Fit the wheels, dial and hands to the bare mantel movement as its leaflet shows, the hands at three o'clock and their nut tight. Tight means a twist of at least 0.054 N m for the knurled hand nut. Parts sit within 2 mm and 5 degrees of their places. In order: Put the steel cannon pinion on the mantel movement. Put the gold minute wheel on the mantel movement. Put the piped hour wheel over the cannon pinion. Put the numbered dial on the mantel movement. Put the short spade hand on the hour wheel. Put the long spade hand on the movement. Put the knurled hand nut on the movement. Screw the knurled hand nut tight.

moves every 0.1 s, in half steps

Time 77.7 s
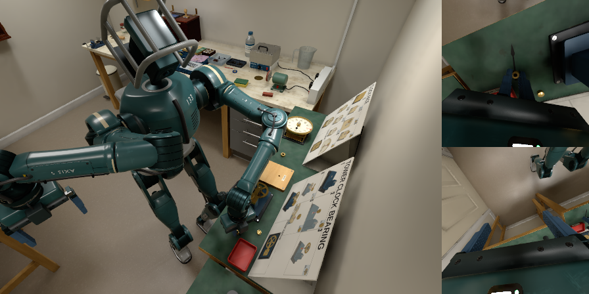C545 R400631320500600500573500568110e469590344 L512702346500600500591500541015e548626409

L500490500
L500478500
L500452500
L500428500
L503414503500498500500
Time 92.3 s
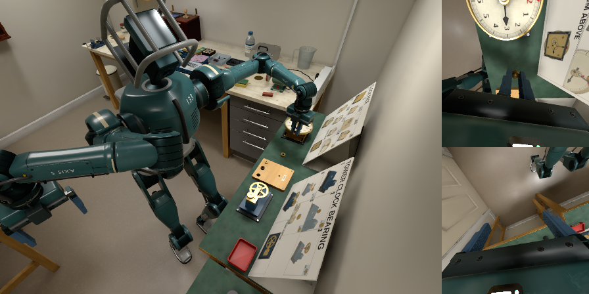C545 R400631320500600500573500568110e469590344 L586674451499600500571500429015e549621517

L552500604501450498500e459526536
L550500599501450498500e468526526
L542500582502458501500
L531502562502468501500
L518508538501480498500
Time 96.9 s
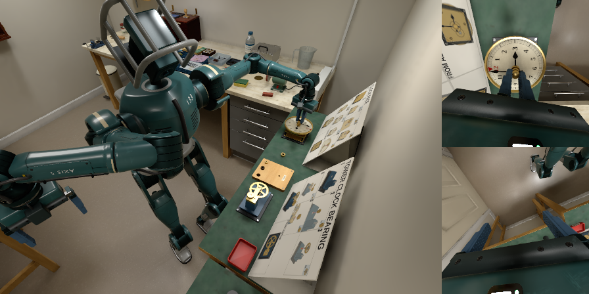C545 R400631320500600500573500568110e469590344 L600681477500600500440500580015e541625525

L502504501500618500500
L502504501500618500500e500500500
L502504501500614500500
L502504501498598499500
L502504501500576500510
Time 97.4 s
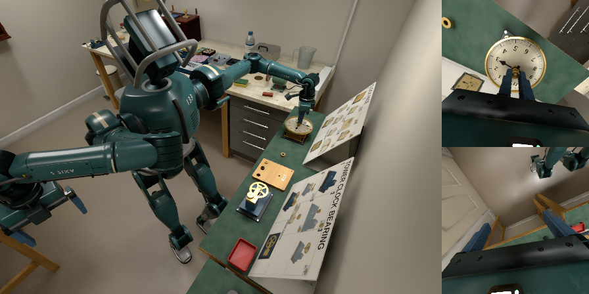C545 R400631320500600500573500568110e469590344 L600681477500600499534501594015e541624525

L502504501500542500500
L500504500500514500500
hold
L500500500500496500500
L500498500500472500500e501510498
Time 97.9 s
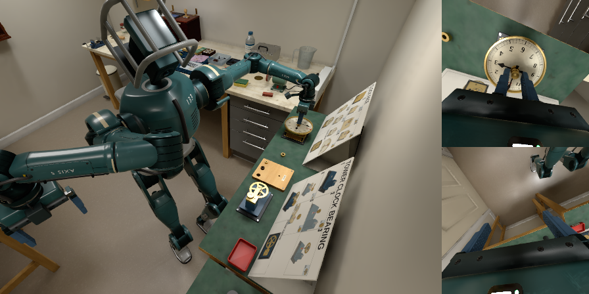C545 R400631320500600500573500568110e469590344 L600681477500600500542500591025e541624525

L500498500500442500500
L500498500500412500500
L498500499500392500500
L500500500500384500500
L500500500500382500500e498504501
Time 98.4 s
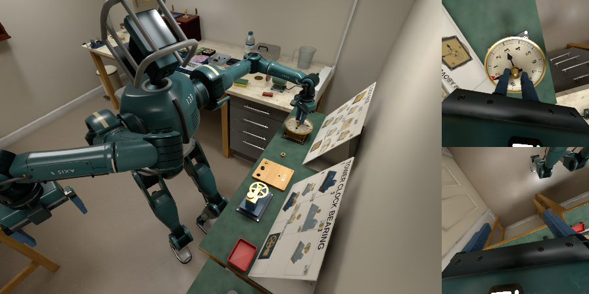C545 R400631320500600500573500568110e469590344 L600681477500600500454500589025e541624525

L500500500500382500500
L500500500500382500500
L500500500502382501500e503502497
L500500500500382500500
L500500500500382500500
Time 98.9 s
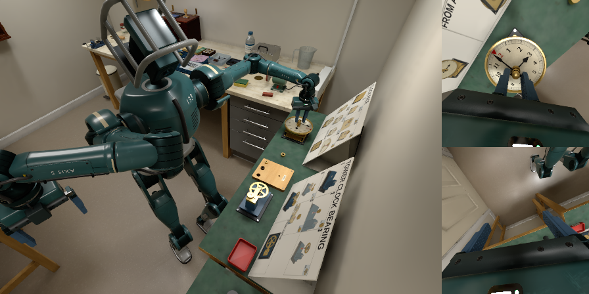C545 R400631320500600500573500568110e469590344 L600681477500600500400500499025e541625525

L500502500500382500500e500502500
L502500499500382500500
L500500500500382500500
L500500500502382501500e501506498
L500500500502382501500
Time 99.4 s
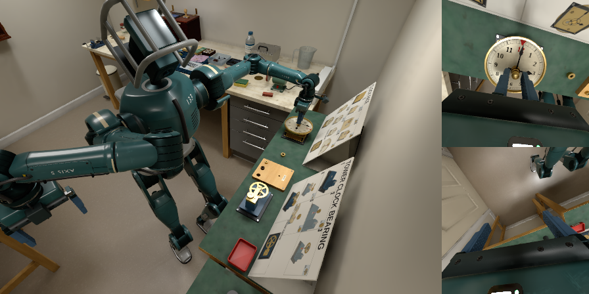C545 R400631320500600500573500568110e469590344 L600681477500600500456500410025e541625525

L500500500500384500500
L498500501500382500500
L500500500500382500500e500502500
L500500500500382500500
L500500500502382501500
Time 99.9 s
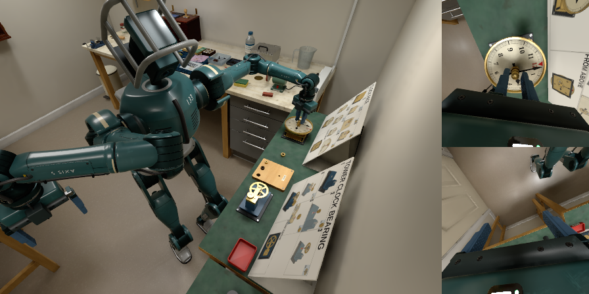C545 R400631320500600500573500568110e469590344 L600681477500600499561500421025e540625525

L500500500501386502500e503502497
L501500498500402500500
L500500500500424500475
L499500502500458500500
L500500500500486500500
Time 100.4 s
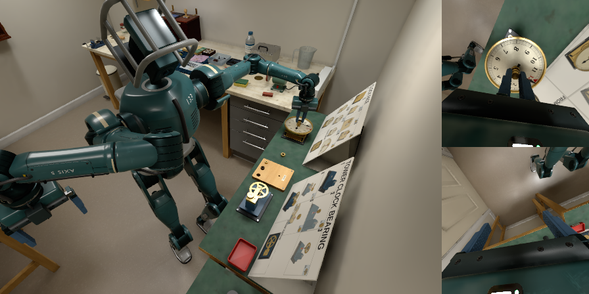C545 R400631320500600500573500568110e469590344 L600681477500600499597500476016e540625525

hold
hold
hold
L500500500500530500500
L500500500500562500500
L500500500500588500500e500502500
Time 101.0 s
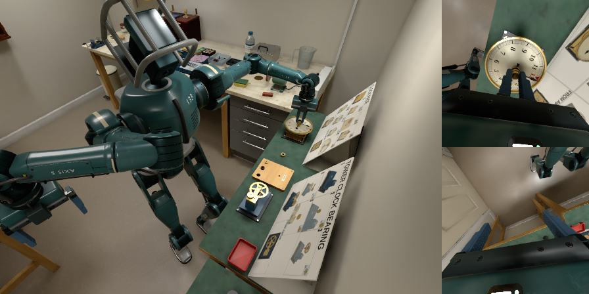C545 R400631320500600500573500568110e469590344 L600681477499600500589500455015e541625525

L500500500498606499500
L500500500498616499500
L500500500500618500500e498502501
L500500500500618500500
L500500500498618499500
